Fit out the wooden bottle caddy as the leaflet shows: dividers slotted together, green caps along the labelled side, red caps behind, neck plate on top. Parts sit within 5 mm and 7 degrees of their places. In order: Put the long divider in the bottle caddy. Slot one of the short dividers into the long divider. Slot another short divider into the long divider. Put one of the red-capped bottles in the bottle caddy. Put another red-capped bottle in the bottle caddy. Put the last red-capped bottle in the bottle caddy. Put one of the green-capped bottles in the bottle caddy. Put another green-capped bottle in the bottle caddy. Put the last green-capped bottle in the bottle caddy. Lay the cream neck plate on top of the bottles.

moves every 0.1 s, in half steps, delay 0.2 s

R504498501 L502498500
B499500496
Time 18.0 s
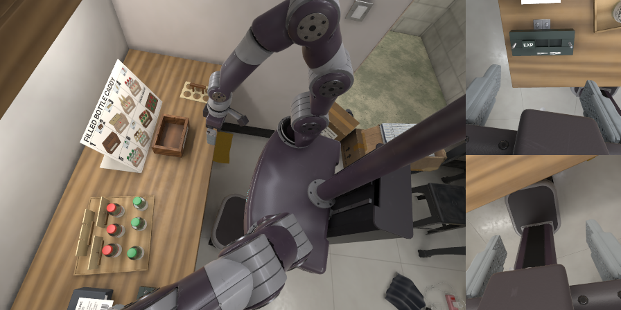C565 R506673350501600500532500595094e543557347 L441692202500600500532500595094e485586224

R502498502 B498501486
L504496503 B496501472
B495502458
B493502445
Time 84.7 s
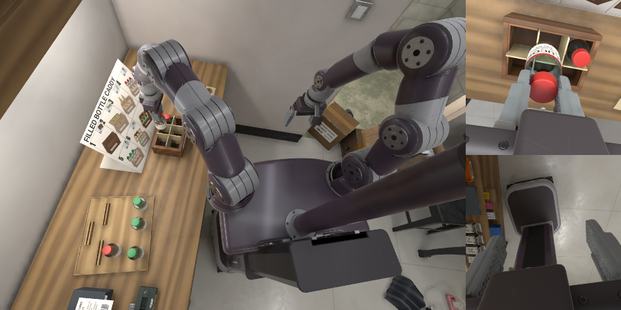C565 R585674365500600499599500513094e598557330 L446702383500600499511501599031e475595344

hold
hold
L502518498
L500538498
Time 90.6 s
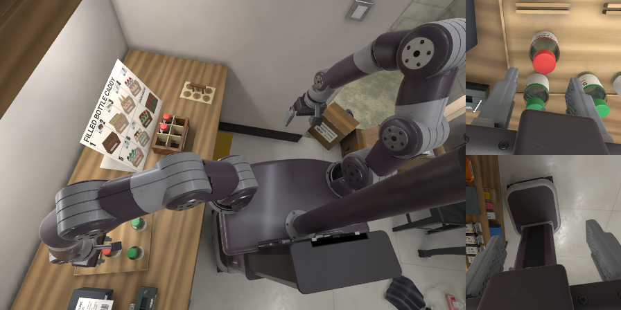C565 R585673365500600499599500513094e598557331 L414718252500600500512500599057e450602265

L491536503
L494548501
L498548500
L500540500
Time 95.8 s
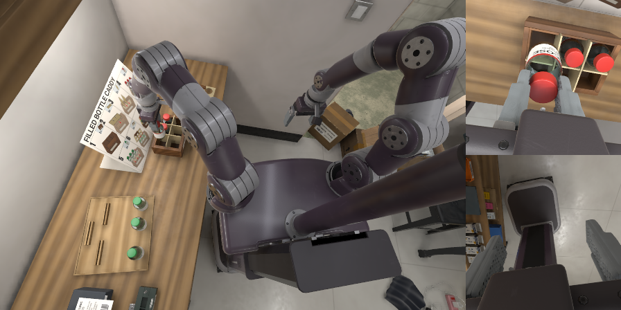C565 R585673365500600499599500513094e598557330 L444703371500600500512500599031e473590338

L503546496
L500542498
L503552496
L502560498
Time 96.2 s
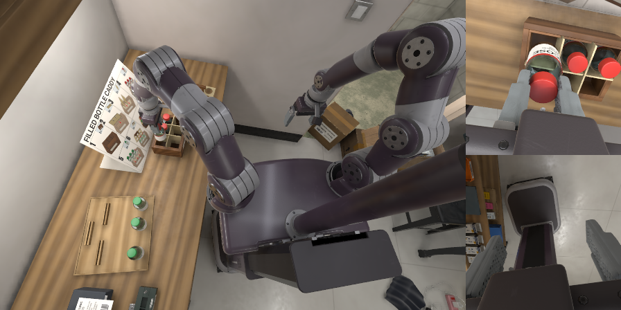C565 R585673365500600499599500513094e598557330 L444710371501600499512501599031e471597341

L503562496
L502556498
L502544498
L502530498
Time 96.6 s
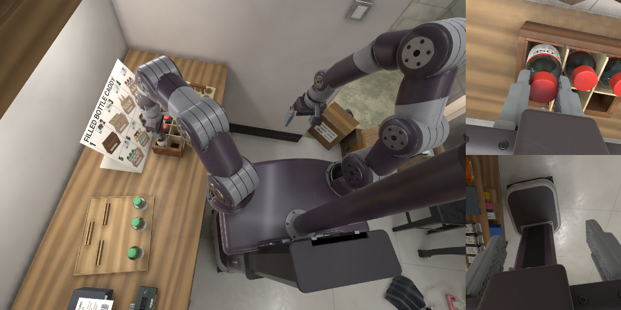C565 R585673365500600499599500513094e598557330 L444723371501600499512501599031e468608343

L503514496
hold
hold
hold
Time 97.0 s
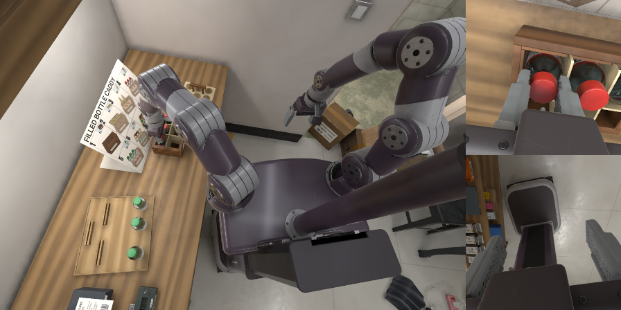C565 R585673365500600499599500513094e598557330 L444729371500600499512501599031e467612344

L502498498500500500510
hold
hold
hold
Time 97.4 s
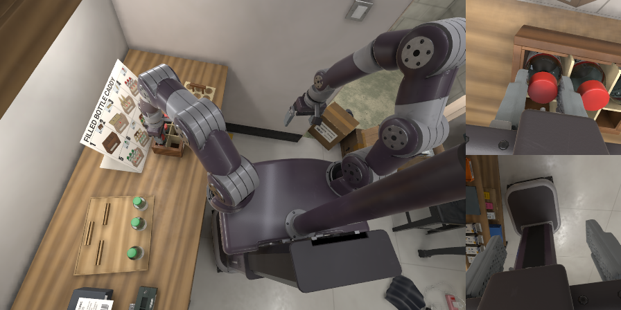C565 R585673365500600499599500513094e598557330 L444730371500600499512501599041e467612344

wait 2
L502476498
L501454492500500500504
L497446469
L494454440
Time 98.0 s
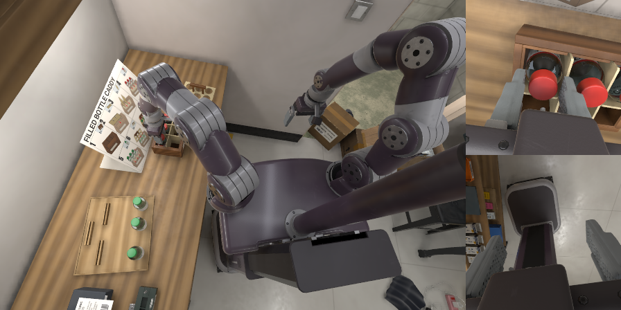C565 R585674365500600499599500513094e598557330 L444724370500600499512501599045e468608343

L488468417
L485482400500500500504
L484490396
L486496394
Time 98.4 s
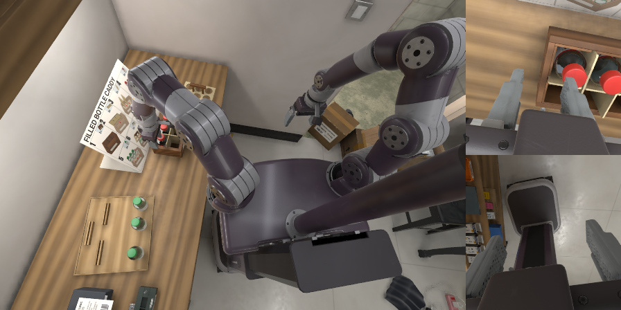C565 R585673365500600499599500513094e598557330 L441718355500600500512500599049e465598334

L486498394
L487498392498500500504
L485498392
L485498392
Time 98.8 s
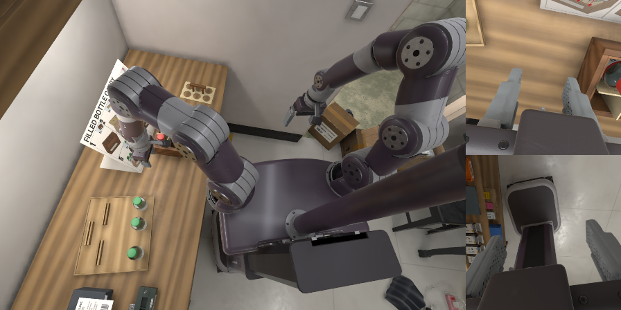C565 R585673365500600499599500513094e598557331 L438718333500600500512500599053e460595320

L487498392500500502500
L486498394500500502504
L488498405
L490498419
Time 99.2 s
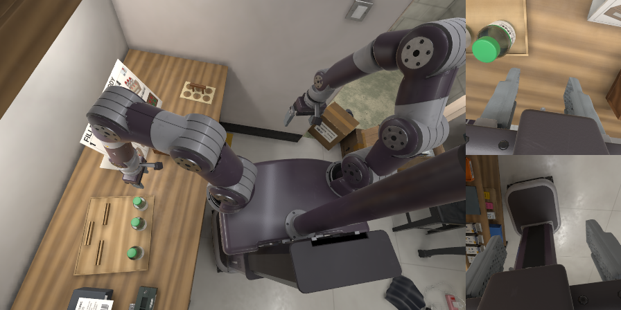C565 R585673365500600499599500513094e598557331 L434718311500600501512499599057e455594305

L492498440
L495500459
L500500478
hold
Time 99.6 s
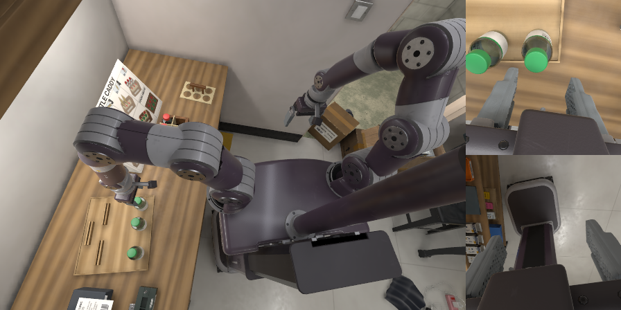C565 R585673365500600499599500513094e598557331 L432718298500600501512499599057e453594295

hold
hold
L496516499500500500491
L490536500
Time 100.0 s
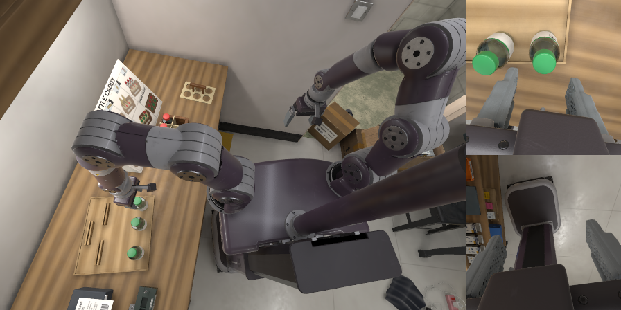C565 R585673365500600499599500513094e598557331 L432718297500600500512500599057e453594295

L492548501
L498548500
L502540498
L502528498
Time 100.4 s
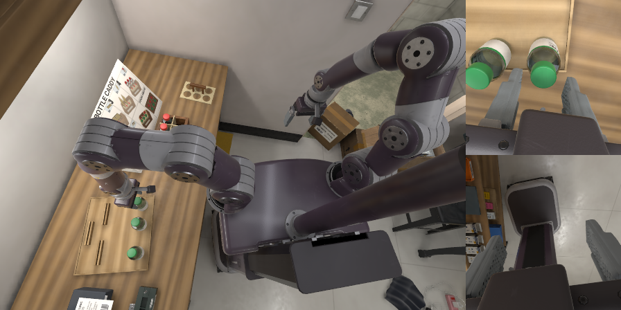C565 R585673365500600499599500513094e598557331 L430727297500600500512500599048e449602295

L502514500
hold
hold
hold
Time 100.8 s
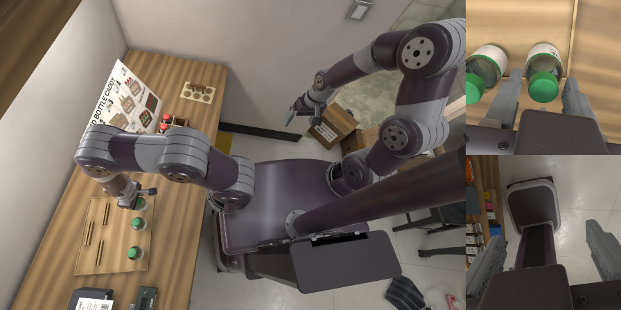C565 R585673365500600499599500513094e598557331 L431731297500600500512500599048e448606295

L502498498500500500460
L502498498500500500460
L502498498500500500466
hold
hold
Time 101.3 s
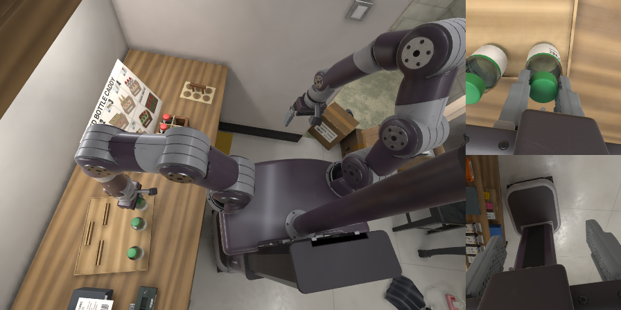C565 R585673365500600499599500513094e598557331 L431731297500600500512500599031e448606295

hold
L502478500
L502456500
L500434500
L502420498
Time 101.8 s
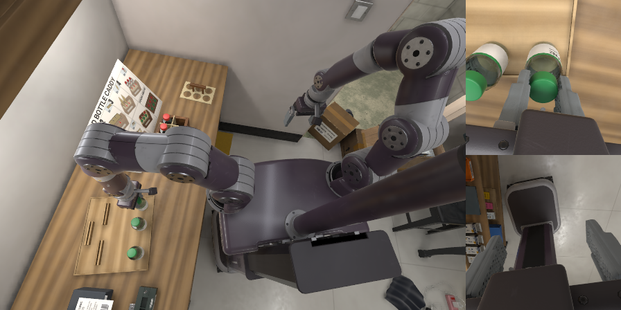C565 R585673365500600499599500513094e598557331 L431727297500600500512500599031e449602295

L502412498
L502412500
L506420513
L511432530
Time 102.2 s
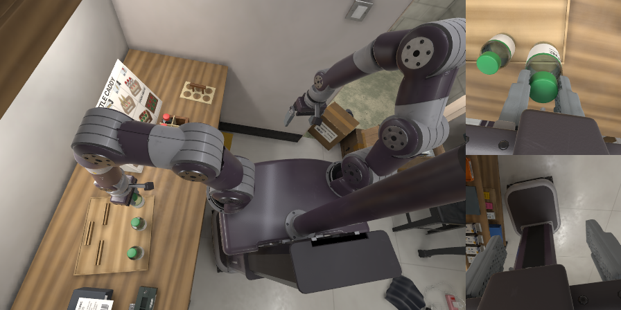C565 R585673365500600499599500513094e598557331 L431710297500600500512500599031e456588295

L520450560
L525468586
L531482599
L532490603
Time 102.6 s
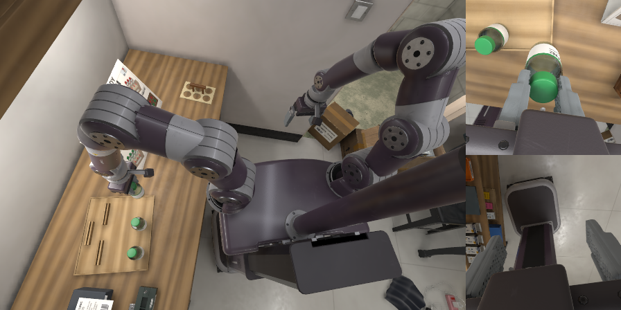C565 R585673365500600499599500513094e598557331 L434700309500600499512501599031e464579302

L534496604
L535498602
L535498602
L532496603
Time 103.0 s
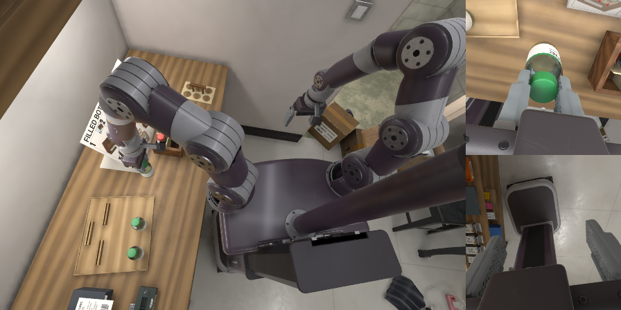C565 R585673365500600499599500513094e598557331 L441699332500600499512501599031e468579315

L534496604
L534496604
L532498603
L532498603
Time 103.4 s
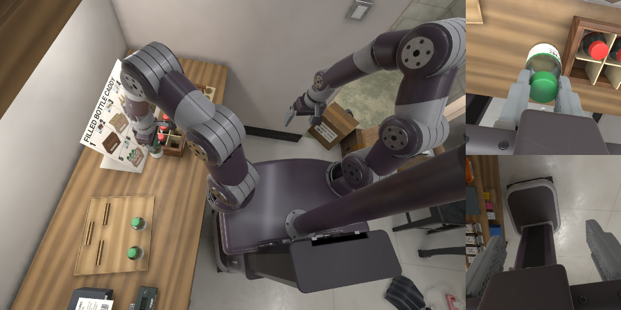C565 R585673365500600499599500513094e598557331 L448699354500600499512501599031e474581328

L532496603502500500500
L534496604
L534498604
L533500601
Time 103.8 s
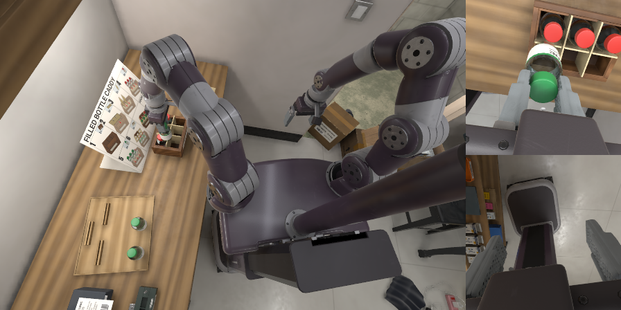C565 R585673365500600499599500513094e598557330 L454699373500600499512501599031e479586339

L530502593
L526504580
L518510556
L510514534
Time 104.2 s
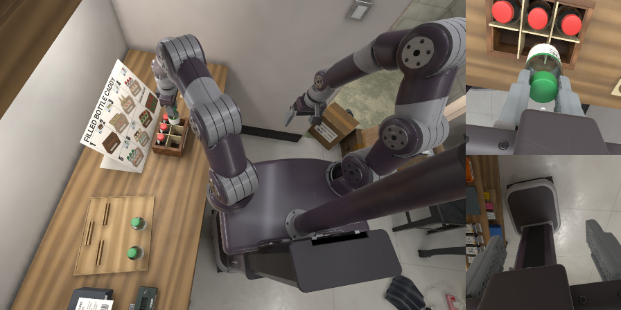C565 R585673365500600499599500513094e598557330 L460700392500600499512501599031e483593349

L505508515
L504500503
L502496498
hold
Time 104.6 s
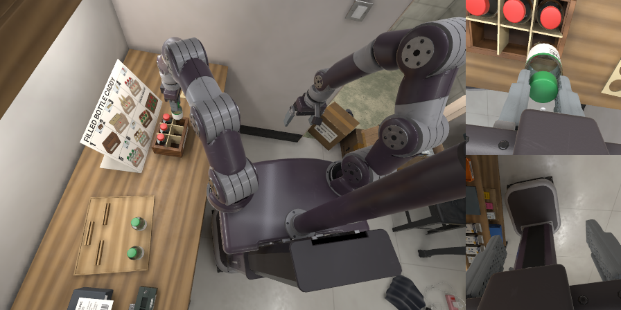C565 R585673365500600499599500513094e598557330 L461702397500600500512500599031e484596351

L502500498
L502520498
L503538496
L503546496
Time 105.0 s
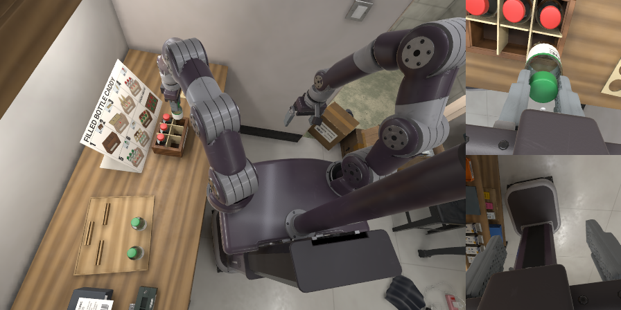C565 R585673365500600499599500513094e598557330 L462704397500600500512500599031e484598352

L500544498
L501550496
L503560496
L502562498
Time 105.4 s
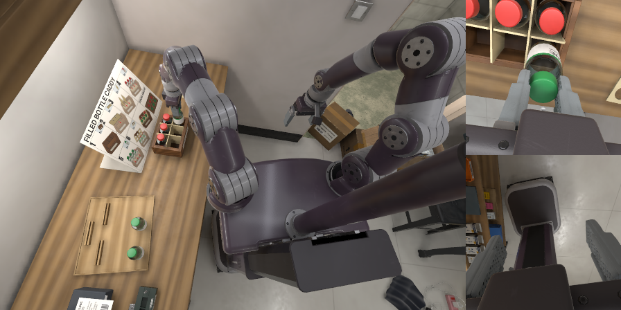C565 R585673365500600499599500513094e598557330 L461715397500600500512500599031e483606354

L502558498500500502500
L500544498
L502530498500500500500
L502514498
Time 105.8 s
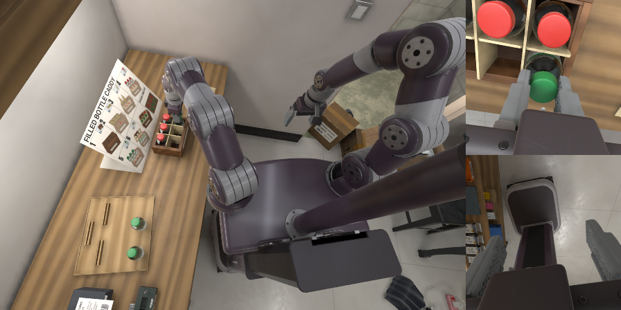C565 R585673365500600499599500513094e598557330 L462728396500600499512501599031e482616357

hold
hold
hold
L502498498500500500511
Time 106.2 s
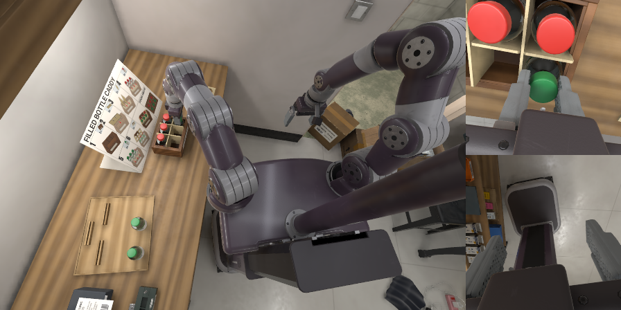C565 R585673365500600499599500513094e598557330 L462730396500600500512500599031e482618357

hold
hold
L500498498
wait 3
L503474496
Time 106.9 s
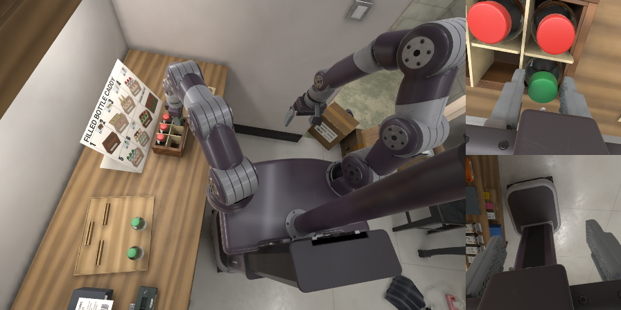C565 R585673365500600499599500513094e598557330 L462730397500600499512501599042e481618357

L502452490
L494446466
L488454439500500500503
L483468414
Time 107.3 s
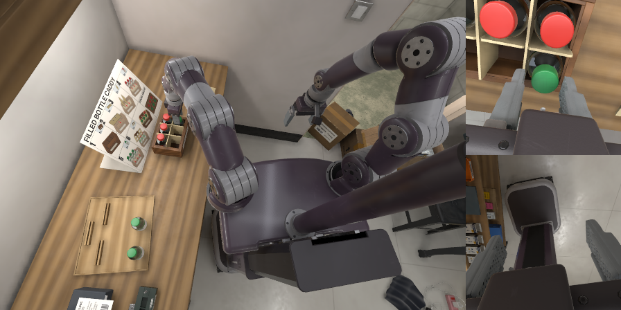C565 R585674365500600499599500513094e598557330 L461722392500600500512500599042e481610355

L479482399
L479492391
L479496391498500500503
L479498391
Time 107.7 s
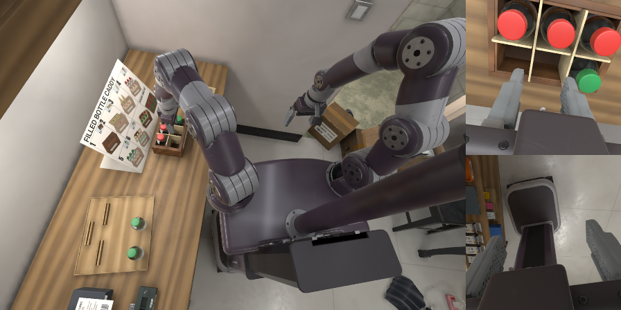C565 R585673365500600499599500513094e598557330 L457718375500600500512500599045e476600345

L479498391
L477498388
L477498388498500500503
L479498391
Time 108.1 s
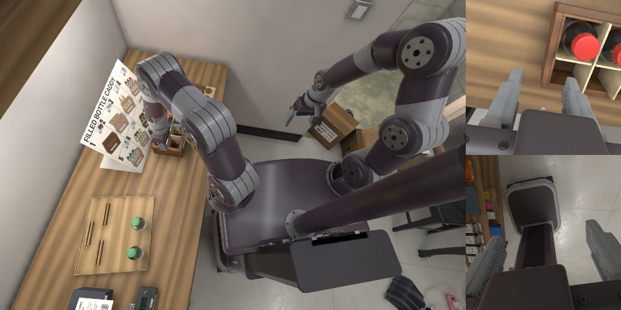C565 R585673365500600499599500513094e598557331 L451718352500600500512500599048e470595334

L479498391
L479498391
L479500391
L479498391
